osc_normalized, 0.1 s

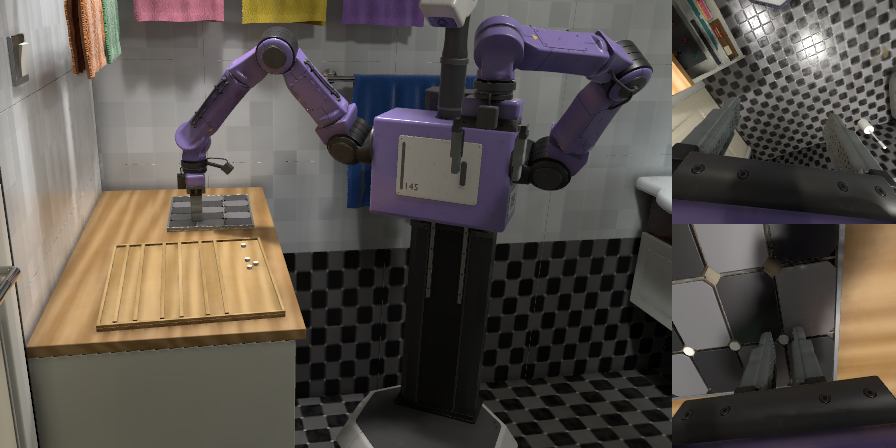R 200 -631 26, 0 0 -100, 81 59 0, 22. L 485 172 318, 0 0 -100, 0 100 0, 94. Base. Camera 1621 366 597, -87 -36 -33, -39 92 3

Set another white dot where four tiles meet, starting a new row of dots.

[0.000, 0.000, 0.021, 0.000, 0.000, 0.000, 0.53, 0.000, 0.000, 0.000, 0.000, 0.000, 0.000, -1.00, 0.000, 0.000, 0.000]
